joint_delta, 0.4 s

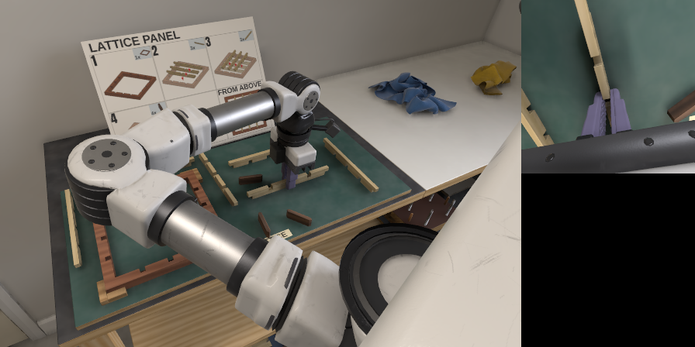R joints -22 101 89 119 80 86 14, 578 -261 28, 1 0 -100, -94 34 -1, 8. Torso joints 583. Camera 234 204 567, 51 -55 -67, -72 -69 2

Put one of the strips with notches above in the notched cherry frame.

R501502497497496503502492
